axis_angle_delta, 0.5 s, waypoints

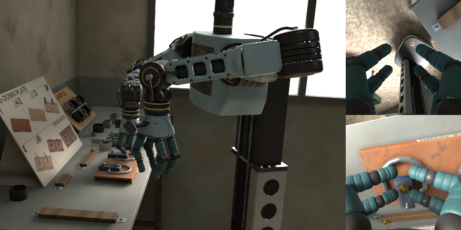R 306 -152 35, 1 0 -100, 49 87 0, 12, tips 19 -14 109, 19 14 109, -19 14 109, -19 -14 109. L 340 337 171, -1 1 -100, 47 -88 -1, 33, tips 19 25 131, 19 -25 131, -19 -25 131, -19 25 131. Base. Camera 591 1291 546, -28 -93 -24, -96 28 4

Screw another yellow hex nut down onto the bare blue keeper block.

right position: 0.3 -2.2 0.0; rotation: 0.00 0.00 1.00 77.2; thumb: 0.0 0.0 0.0; index: 0.0 0.0 0.0; middle: 0.0 0.0 0.0; ring: 0.0 0.0 0.0
left position: 0.0 0.0 0.0; gripper: 3.3; thumb: 0.0 0.0 0.0; index: 0.0 0.0 0.0; middle: 0.0 -0.1 0.0; ring: 0.0 0.0 0.0
base: 0.0 0.0 0.0
